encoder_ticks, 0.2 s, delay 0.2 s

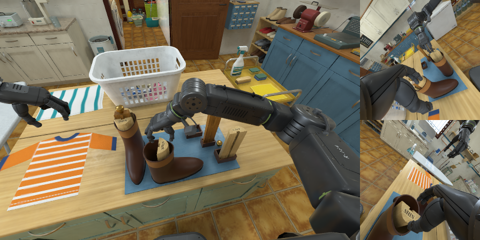R joints 71 31 -72 115 80 -66 -4, 418 28 309, 0 0 -100, 12 99 0, 49, tips 13 9 105, 20 70 106, 5 70 105, -8 34 55, -18 33 50. L joints 114 82 -100 107 122 -75 -43, 434 320 419, -1 0 -100, -37 93 0, 52, tips 13 -7 105, 20 -72 105, 6 -72 105, -8 -34 55, -18 -33 50. Torso joints 898. Base. Head -6 48. Camera 133 -5 717, 66 -7 -74, -10 -100 0
2855,2404,1224,3352,2962,1293,2001,49,13,9,105,20,70,106,5,70,105,-8,34,55,-18,33,50,3343,2977,911,3266,3436,1199,1561,52,13,-7,105,20,-72,105,6,-72,105,-8,-34,55,-18,-33,50,898,0,0,2048,1983,2594

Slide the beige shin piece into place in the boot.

2839,2402,1215,3346,2950,1306,1988,49,13,8,105,20,71,106,5,70,105,-8,34,55,-18,33,51,3342,2978,911,3266,3437,1199,1560,52,13,-7,105,20,-72,105,6,-72,105,-8,-34,55,-18,-33,50,898,0,0,2048,1984,2593
